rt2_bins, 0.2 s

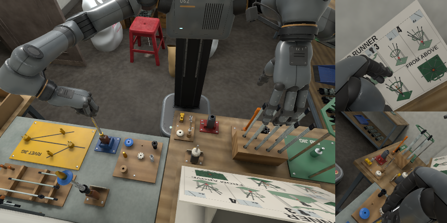R 539 -380 256, 0 6 -100, -12 99 6, 0, tips 17 38 123, 24 52 124, 6 55 124, -14 42 57. L 589 142 429, 0 0 -100, -100 0 0, 96, tips 17 13 122, 29 -106 123, 6 -107 125, -18 -107 121. Base. Camera 887 -69 778, -58 -6 -82, -8 100 -1

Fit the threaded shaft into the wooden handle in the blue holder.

0 128 127 123 128 128 128 255 128 128 128 128 128 128 128 128 128 128 128 128 128 128 128 128 128 128 0 128 128 128 128 128 128 128 128 128 128 128 128 128 128 128
